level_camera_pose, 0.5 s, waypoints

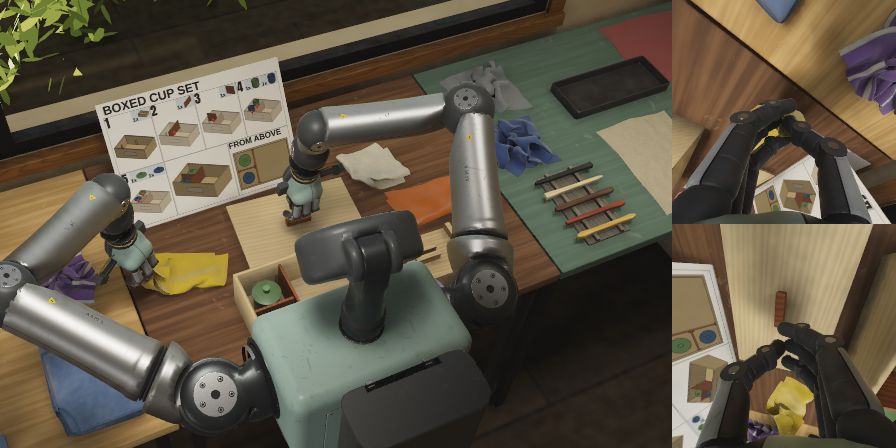R -10 1449 1198, -11 98 18, 51 21 -83, 0, tips 0 -7 145, 23 2 146, 0 7 148, -23 2 146. L -330 1460 1017, 5 99 13, -86 -2 52, 0, tips 0 7 145, 23 4 144, 0 -10 149, -23 4 145. Base. Camera 1554, 4 78 62, 100 -5 0
R497862549489598518551521417000t500500500i500500500m500500500r500500500 L418865504505599513414498552000t500500500i500500500m500500500r500500500 B500500500

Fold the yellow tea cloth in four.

Rt500503499m500497499 L418864505504599512411498545000t500491496i500500501m500511496
